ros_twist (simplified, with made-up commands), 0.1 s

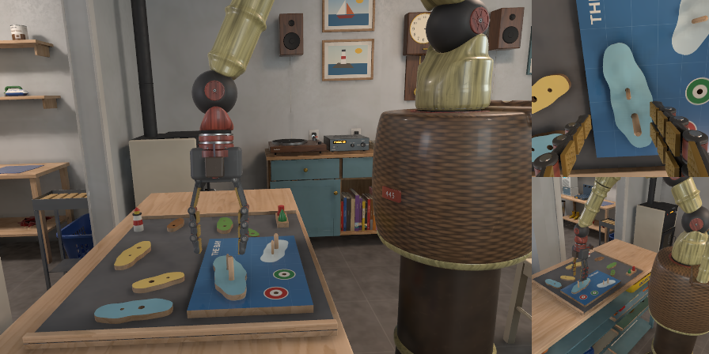R 621 20 99, 5 11 -99, -93 37 -1, 70. Base. Camera 788 678 368, -37 -91 -21, -92 38 -3

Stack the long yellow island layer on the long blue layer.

twist: {linear: {x: 0.149, y: -0.226, z: 0.035}, angular: {x: -0.12, y: 0.03, z: -0.15}}
gripper: {position: 0.070}
cmd_vel: {linear: {x: 0.000, y: 0.000}, angular: {z: 0.00}}
